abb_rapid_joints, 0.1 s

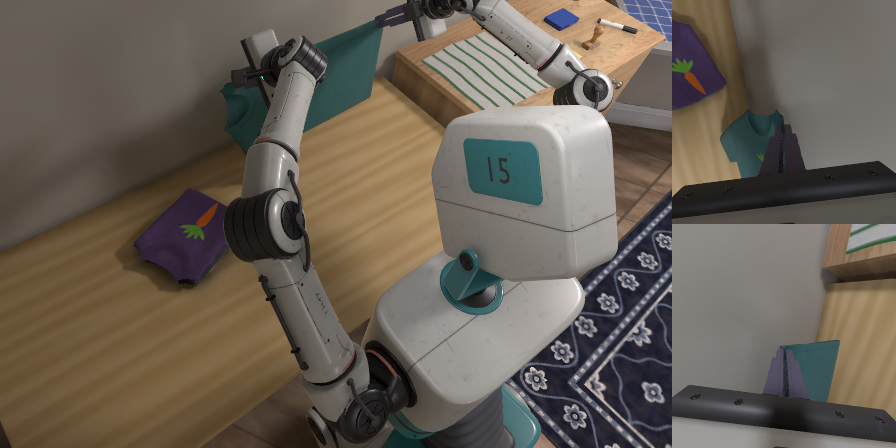R joints 135 43 -115 70 -81 62 -66, 684 -330 357, 75 4 -66, -66 -3 -75, 4. L joints 141 7 -124 68 -75 61 -32, 665 64 357, 75 3 -66, 66 3 75, 4. Torso joints 201. Base. Camera -59 455 1027, 41 -41 -81, -60 -79 10
T_ROB_R: MoveAbsJ [134.9,43.0,-115.1,70.2,-80.6,62.2,-66.4], vmax, fine, tool0;
T_ROB_R: g_MoveTo 3.6;
T_ROB_L: MoveAbsJ [141.1,7.0,-124.1,67.8,-74.7,61.2,-31.9], vmax, fine, tool0;
T_ROB_L: g_MoveTo 4.3;
Set_torso [200.7];
Set_base [0.0,0.0,0.0];

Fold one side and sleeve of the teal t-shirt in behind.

T_ROB_R: MoveAbsJ [134.2,41.4,-114.5,67.5,-81.5,60.6,-66.9], vmax, fine, tool0;
T_ROB_R: g_MoveTo 0.0;
T_ROB_L: MoveAbsJ [140.3,6.2,-124.1,64.8,-76.0,60.3,-33.1], vmax, fine, tool0;
T_ROB_L: g_MoveTo 6.1;
Set_base [-0.3,0.0,0.0];
